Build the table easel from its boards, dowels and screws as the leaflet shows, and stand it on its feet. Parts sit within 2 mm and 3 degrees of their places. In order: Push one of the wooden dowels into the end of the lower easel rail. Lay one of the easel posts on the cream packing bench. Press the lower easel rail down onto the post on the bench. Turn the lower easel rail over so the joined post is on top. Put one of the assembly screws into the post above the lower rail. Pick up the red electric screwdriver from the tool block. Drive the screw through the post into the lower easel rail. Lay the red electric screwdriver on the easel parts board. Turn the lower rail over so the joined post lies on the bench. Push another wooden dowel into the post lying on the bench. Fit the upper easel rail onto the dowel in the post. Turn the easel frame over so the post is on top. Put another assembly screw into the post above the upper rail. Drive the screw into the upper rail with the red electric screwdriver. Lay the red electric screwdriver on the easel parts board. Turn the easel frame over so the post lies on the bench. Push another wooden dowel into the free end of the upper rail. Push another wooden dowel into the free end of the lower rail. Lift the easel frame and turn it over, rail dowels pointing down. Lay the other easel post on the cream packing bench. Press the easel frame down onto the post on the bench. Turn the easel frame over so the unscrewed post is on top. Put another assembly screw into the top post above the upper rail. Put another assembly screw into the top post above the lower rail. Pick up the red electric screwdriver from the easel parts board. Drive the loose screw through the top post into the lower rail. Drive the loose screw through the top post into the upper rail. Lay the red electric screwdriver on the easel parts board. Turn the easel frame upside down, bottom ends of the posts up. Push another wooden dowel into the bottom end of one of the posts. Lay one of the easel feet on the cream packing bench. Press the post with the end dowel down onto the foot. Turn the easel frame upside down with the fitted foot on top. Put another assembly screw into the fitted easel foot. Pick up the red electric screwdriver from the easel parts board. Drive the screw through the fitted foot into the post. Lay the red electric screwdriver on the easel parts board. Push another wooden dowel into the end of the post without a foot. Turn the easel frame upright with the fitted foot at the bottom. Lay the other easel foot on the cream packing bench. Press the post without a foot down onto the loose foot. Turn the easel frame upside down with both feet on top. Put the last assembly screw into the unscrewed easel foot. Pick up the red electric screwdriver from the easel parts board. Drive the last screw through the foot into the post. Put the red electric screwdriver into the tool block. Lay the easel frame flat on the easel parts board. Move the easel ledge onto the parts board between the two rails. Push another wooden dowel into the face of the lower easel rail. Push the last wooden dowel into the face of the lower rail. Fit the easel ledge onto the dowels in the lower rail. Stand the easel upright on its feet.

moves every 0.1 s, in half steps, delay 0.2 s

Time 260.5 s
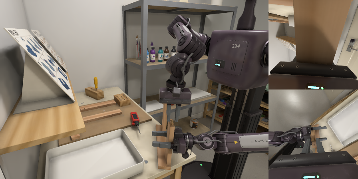C521 R541583379500600500401500513020e560496451 L522611385400498509491500400059e648578343

R501496502
hold
R502500504500500500480
hold
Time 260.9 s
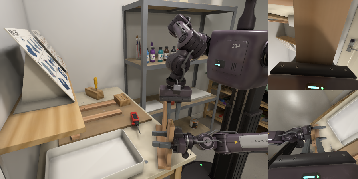C521 R541582379501600500401501513020e560496451 L522611385400498509491500400059e648578343

hold
hold
hold
hold
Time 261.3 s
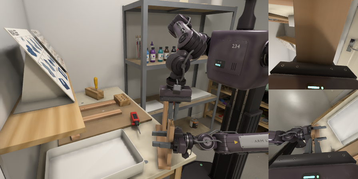C521 R541582379501600500401501513000e560496451 L522611385400498509491500400059e648578343

hold
R502502504
R502506504
R501508502
R501512502
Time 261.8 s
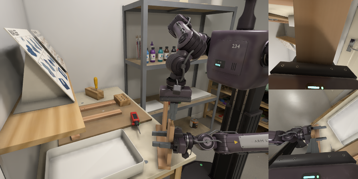C521 R541583379501600500401501513000e560496451 L522611385400498509491500400059e648578343

R502514504
R502516504
R502524504
R500530504
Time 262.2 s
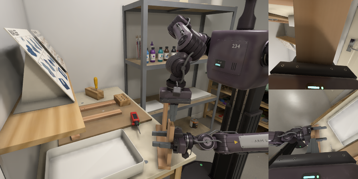C521 R541584379500600499401501514000e560497451 L522611385400497509491500400059e648578343

R500532504
R502536504
R502540504e500518491
R502542504
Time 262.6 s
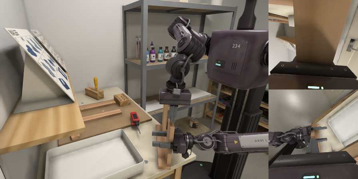C521 R541586379500600499401500514000e560498450 L522611385400498509491500400059e648578343

R502542504
R502540504
hold
hold
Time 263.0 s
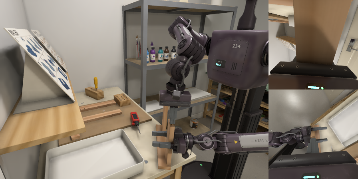C521 R541587379500600499401500514000e560499450 L522611385400498509491500400059e648578343

L503504501501500502521
hold
hold
hold
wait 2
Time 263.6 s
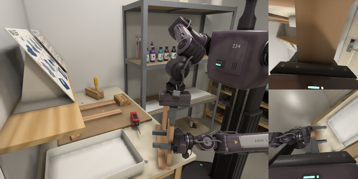C521 R540587379500600499401500514000e560499450 L523611385400497510490500400080e648579343

hold
R504534503
R504526503 L500500500
R504512503 L504500500
R504496503 L512500498
R504478503 L530498498
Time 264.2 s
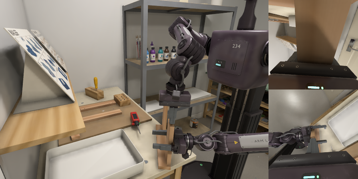C521 R540587379500600500401500514000e560499450 L523611385400497509491500400080e648579343

R505464504 L549496499
R505468506 L572496496
R505482506 L588498496e547476478
R502492504 L587500506
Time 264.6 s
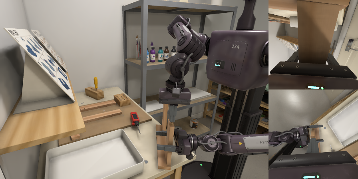C521 R540582379501600500401501513000e561495451 L530611384400497509491501400080e656576340

L573500523
L551502554
L532500583
L520498598500500500500
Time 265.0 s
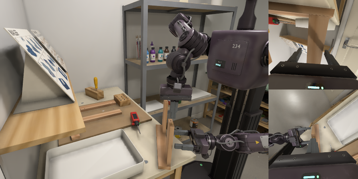C521 R541581379501600500401501513000e561495451 L548611387400498509491500400080e664574339

L516500604e482544548
L515500605
L513500606
L515500605
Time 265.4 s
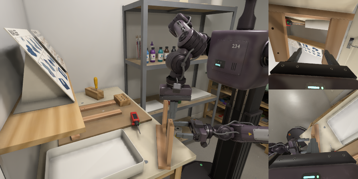C521 R541581379501600500401501513000e561495451 L552611408400498510490501400080e661584349

L511500603499502498500
L498500587e477528559
L483500566e472522551
L462500540e468514537
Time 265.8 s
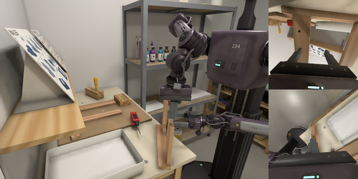C521 R541581379501600500401501513000e561495451 L554611431401498510490501401080e658592364

L446500522502500499500e462508527
L439498512
L439498509
L442498510
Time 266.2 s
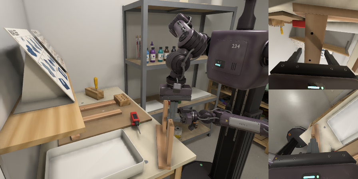C521 R541581379501600500401501513000e561495451 L544611438400498510490501400080e650595371

L448498509
L461498507
L476500506
L488500502
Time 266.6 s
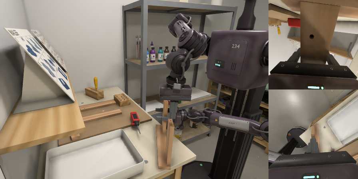C521 R541581379501600500401501513000e561495451 L531611439401498510490501401080e643595375

L494498501
hold
L501500502
L501500502500500500460
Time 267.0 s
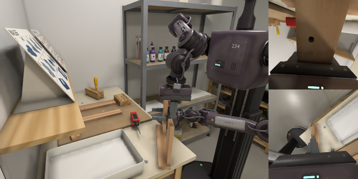C521 R541581379501600500401501513000e561495451 L528611440401499510490501401080e642595376

L501500502500500500460
L503500501498500501460
hold
L503498501500500500460
L501498502500500500460
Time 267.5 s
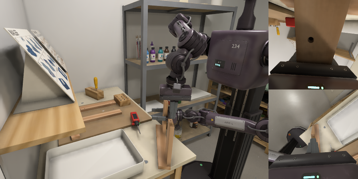C521 R541581379501600500401501513000e561495451 L528611440401498510490501401060e642595376

L501498502500500500490
L501498502500500500490
L501498502500500500490
R502498504
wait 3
R498502513500502500500
R493504526500504500520
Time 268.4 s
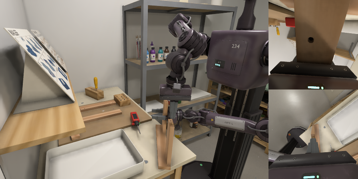C521 R541581379501600500401501513000e561495451 L528611440401498510490501401059e642595376

R484508547500508500500
R473512569500510500500e464494555
R466516586500514500500e458496571
R462518595500516500500e459500580
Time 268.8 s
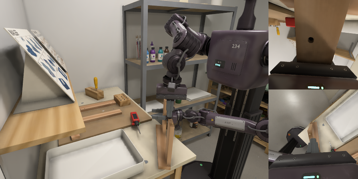C521 R536583388501600500402501519003e555494459 L528611440401498510490501401059e642595376

R462520599500516500500e464504582
R462520599500516500500e470506581
R463518596500516500500e477506580
R461518597502516499500e483508575
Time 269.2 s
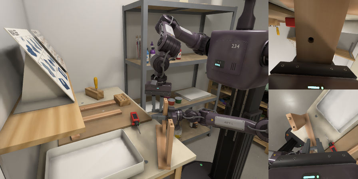C521 R527588409501600500405501531020e546494478 L528611440401498510490501400059e642595376

R461520597502516499500e488510572
R461520597500516500500e492510572
R461518597501516502500
R463518596501516502500
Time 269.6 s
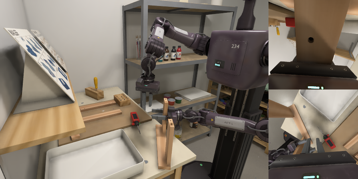C521 R517592431501600499409501542020e543496496 L528611440401498510490501401059e642595376

R463520596500516500500
R463520596502516499500
R462518595502516499500
R462518595500516500500
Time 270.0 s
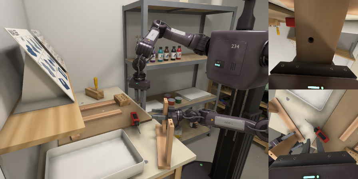C521 R508597452501600500415501553020e543499512 L528611440401498510490501401059e642595376

R462520595501516502500
R462518595501516502500
R462518595501516502500e508536545
R463518596501516502500
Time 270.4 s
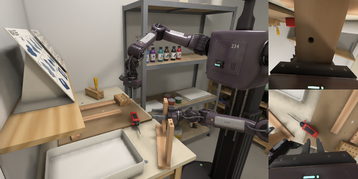C521 R499601473501600500422501563020e546503524 L528611440401498510490501401059e642595376

R463520596502518499500
R462518595500516500500
R462518592501516502500
R462518595501516502500
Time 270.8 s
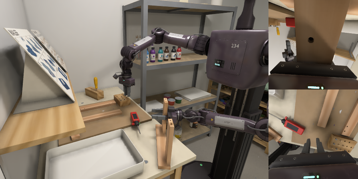C521 R489606494501600500431501572020e548510532 L528611440401498510490501401059e642594376

R462518595501516502500
R463518594501516502500e492532493
R467516583501514502500e488534486
R474512570500512500500e484530479
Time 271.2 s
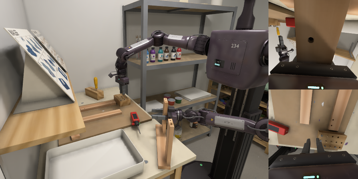C521 R480611516500600500441500580020e548515533 L528611440401498510490501401059e642595376

R482506548501508502500
R490504528503506501500
R497498511
R502498504
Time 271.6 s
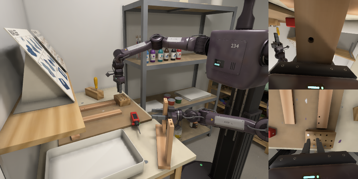C521 R474613527500600500446500584020e546519530 L528611440401498510490501401059e642594376

hold
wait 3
R505496497
R508496494
hold
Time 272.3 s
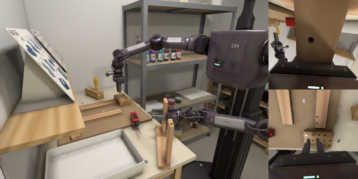C521 R474613528500600500447500584020e545519529 L528611440401498510490501401059e642594376

hold
hold
R504504498
R504510498
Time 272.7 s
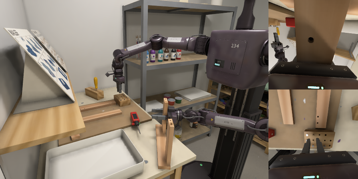C521 R474613527500600500447500585020e546519530 L528611440401498510490501401059e642594376

R502520499
R502530499
R502536499498500501500
R501538497
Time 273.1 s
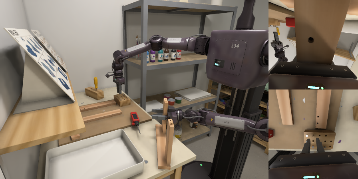C521 R474617527500600500447500585020e545522528 L528611440401498510490501401059e642594376

R504532498
R504524498
R504514500
R504506498
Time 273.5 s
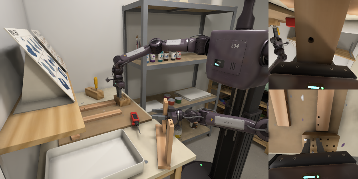C521 R474625527500600500447501585020e544527526 L528611440401498510490501401059e642594376

R504502500
hold
hold
R505496497500500500480
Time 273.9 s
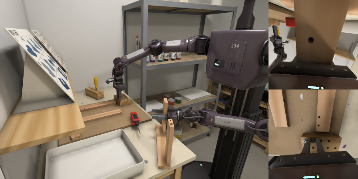C521 R474627527500600500447500585020e544528526 L528611440401498510490501401059e642594376

hold
hold
hold
hold
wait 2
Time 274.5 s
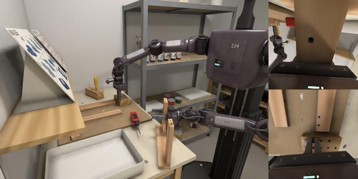C521 R474627527500600500447501585006e544527526 L528611440401498510490501401059e642594376

hold
R504490500
R504480500
R505466497
R508456494501498502500
R518448482500490500500
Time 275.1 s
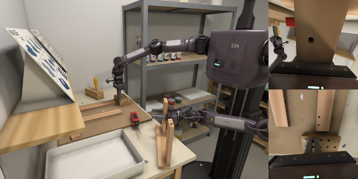C521 R474625527500600500447501585006e544525527 L528611440401498510490501401059e642594376

R530446471500482500500
R543448453502474499500
R553454438502466499500
R559460428500460500500
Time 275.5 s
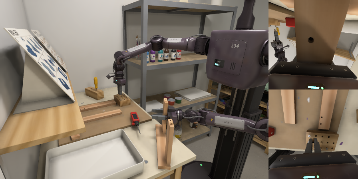C521 R478614523499600500439500579006e549518535 L528611440401498510490501401059e642594376

R565462425499458498500
R565462425499456498500
R564462424499456498500
R565464425501458497500
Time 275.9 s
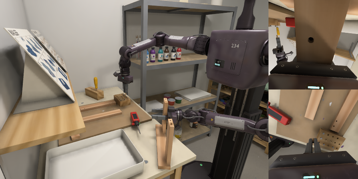C521 R491605507500600500417500556006e554514542 L528611440401498510490501401059e642594376

R564462424500458500500e499480494
R564462424500456500500e497466486
R565462425499456498500e494464480
R564462424499458498500e490472476
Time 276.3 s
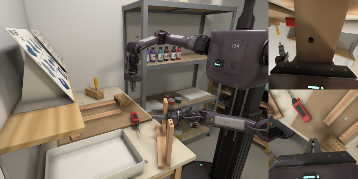C521 R505597491499600500404499526006e554509542 L528611440401498510490501400059e642595376

R564462424500458500500e489464470
R565462425502458499500e488460464
R565462425501458497500e488456456
R564464424499456498500e491452453
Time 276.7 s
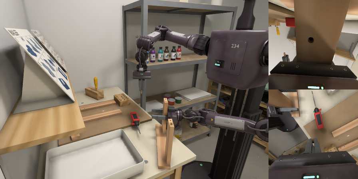C521 R519589475499600500400499493006e553501536 L528611440401498510490501401059e642595376

R564462424500456500500e492454450
R564462424500458500500e491462448
R562464425499458498500e499452442
R559470431499460498500e502454443
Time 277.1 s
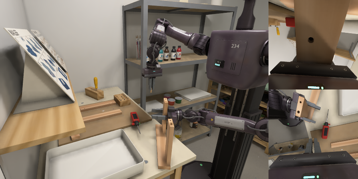C521 R533581458499600501408500461006e551491525 L528611440401498510490501401059e642595376

R553478441499466498500e500470448
R539492454499474498500
R525502471500484500500
R513508486498492501500
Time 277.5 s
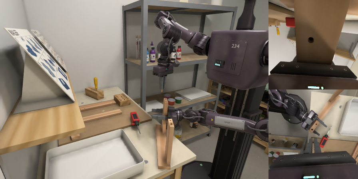C521 R545575444500600501422501437006e551483514 L528611440401498510490501401059e642595376

R506510495
hold
hold
hold
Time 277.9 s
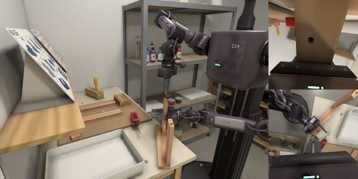C521 R547577442500600500426500433006e551484512 L528611440401498510490501401059e642595376

hold
hold
R502500499
hold
hold
R503498501
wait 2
R504504498
R504510498503500501500
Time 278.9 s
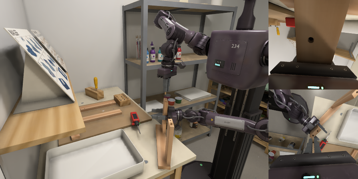C521 R547578442500600500426500433006e551484512 L528611440401498510490501401059e642595376

R505518497
R505524497501500502500
R506526499501500502500
R506524499501500502500
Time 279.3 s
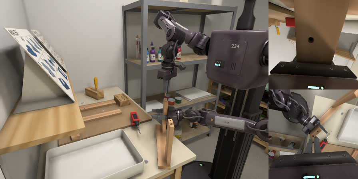C521 R547581441500600501426501433006e549486510 L528611440401498510490501401059e642595376

R504522498
R502518499
R502512499
R504512498
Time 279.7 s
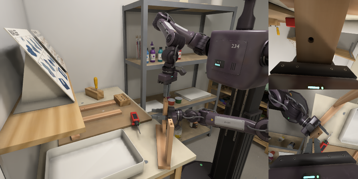C521 R547586441499600502426500433006e548488508 L528611440401498510490501401059e642595376

R502512499
hold
hold
hold
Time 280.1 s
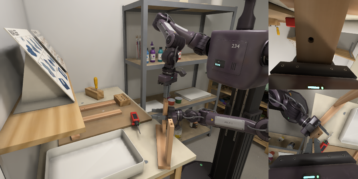C521 R547587441499600502426500433006e547488508 L528611440401498510490501401059e642595376

hold
R504506498500500500514
R504504498
R502502499
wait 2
R504494500
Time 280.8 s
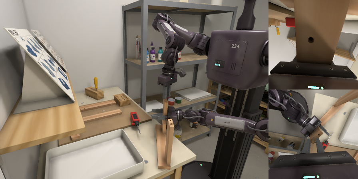C521 R547587441499600502426501433020e547488508 L528611440401498510490501401059e642595376

R504490500
R504484498
R502482499
R502482499
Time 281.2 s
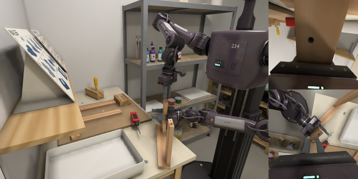C521 R547586441499600502426500433020e548487509 L528611440401498510490501401059e642595376

R502484499
Re504490495
hold
R504500500
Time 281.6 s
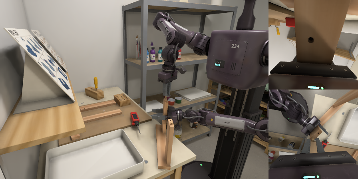C521 R547582441499600502426500433020e549486509 L528611440401498510490501401059e642595376

R504500500500500500480
hold
hold
hold
hold
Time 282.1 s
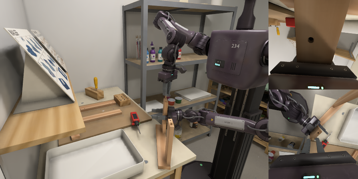C521 R547582441499600502426500433020e549485509 L528611440401498510490501401059e642595376

hold
hold
hold
R503502501
R503508501
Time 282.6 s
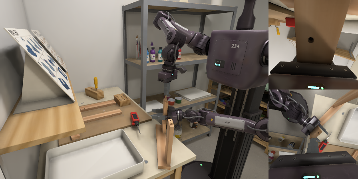C521 R547583441499600502426500433000e549485509 L528611440401498510490501401059e642595376

R504512498
R504512498
R502514499
R502520499
